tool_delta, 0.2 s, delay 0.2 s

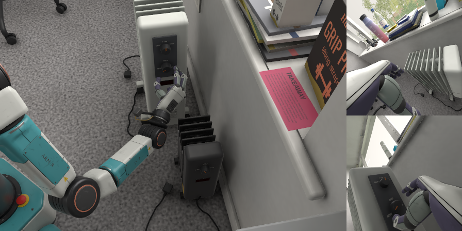R -24 804 740, -17 0 99, 86 -50 15, 59, tips 15 11 122, 23 84 123, 6 85 123, -8 31 78, -18 32 70. L -247 488 883, 0 100 0, -57 0 -82, 93, tips 15 10 122, 21 -103 119, 4 -105 123, -13 -106 119, -28 -102 98. Camera 1275, -1 82 58, 100 1 0

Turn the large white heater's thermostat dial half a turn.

R501499514500500500487t500508500i500495500m500491500r500500499l500500500 L500500500
